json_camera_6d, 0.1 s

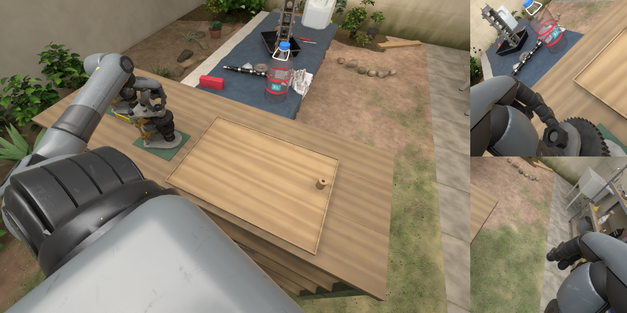R 576 240 306, 0 59 81, 68 -59 43, 96, tips 17 -13 122, 29 106 123, 6 107 125, -18 107 121. L -296 -194 777, 1 60 80, -62 63 -46, 11, tips 16 -26 123, 25 -62 124, 6 -44 68, -13 -41 61. Base. Head 43 54. Camera 720, 0 -59 -81
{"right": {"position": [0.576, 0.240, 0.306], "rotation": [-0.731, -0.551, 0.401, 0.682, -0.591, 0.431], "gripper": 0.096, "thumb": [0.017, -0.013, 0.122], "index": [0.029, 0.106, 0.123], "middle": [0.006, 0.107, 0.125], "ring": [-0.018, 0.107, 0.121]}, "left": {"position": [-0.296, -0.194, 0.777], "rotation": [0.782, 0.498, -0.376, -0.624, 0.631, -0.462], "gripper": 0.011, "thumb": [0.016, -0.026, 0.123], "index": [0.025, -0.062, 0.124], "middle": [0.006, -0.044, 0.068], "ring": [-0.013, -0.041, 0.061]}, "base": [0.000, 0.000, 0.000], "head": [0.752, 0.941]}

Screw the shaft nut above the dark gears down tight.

{"right": {"position": [0.576, 0.239, 0.307], "rotation": [-0.731, -0.551, 0.402, 0.682, -0.590, 0.431], "gripper": 0.096, "thumb": [0.017, -0.013, 0.122], "index": [0.029, 0.106, 0.124], "middle": [0.006, 0.107, 0.125], "ring": [-0.018, 0.107, 0.121]}, "left": {"position": [-0.293, -0.198, 0.778], "rotation": [0.406, 0.731, -0.549, -0.914, 0.333, -0.232], "gripper": 0.000, "thumb": [0.018, -0.042, 0.119], "index": [0.024, -0.050, 0.120], "middle": [0.006, -0.044, 0.066], "ring": [-0.013, -0.041, 0.058]}, "base": [0.000, 0.000, 0.000], "head": [0.751, 0.941]}
